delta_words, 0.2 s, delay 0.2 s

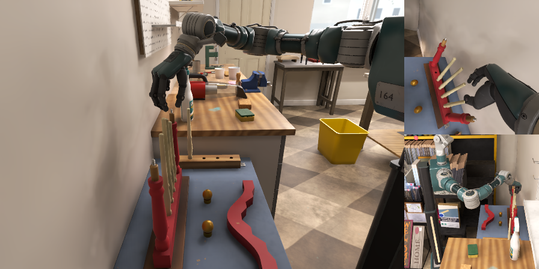R -86 188 623, -6 100 -2, -73 -6 -68, 31, tips 15 24 124, 24 70 126, 6 70 125, -10 40 63, -21 39 57. Base. Camera 1295, -1 41 91, 100 1 0

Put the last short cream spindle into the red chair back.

R right 31 down 14 away 93 tipaway 0 open 1t500499500i500500500m500499500r500500503l500500502 B500500500
